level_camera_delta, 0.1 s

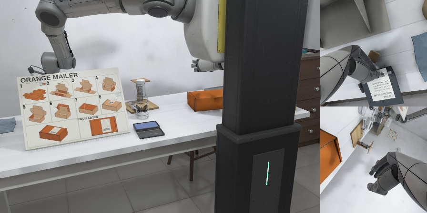R 201 292 1444, -3 20 98, -100 0 -4, 23, tips 15 31 134, 25 70 136, 6 70 135, -11 71 132. L -562 425 1342, -50 66 55, -44 -75 50, 0, tips 17 -43 135, 20 -54 132, 5 -56 133, -11 -71 131. Base. Camera 1263, -1 32 95, 100 3 0

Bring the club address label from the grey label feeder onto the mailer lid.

R500500500500500500501t500499500m500500500r500500500 L500490501500500499500t508462480i501515492m500515490r500500500 B500500500
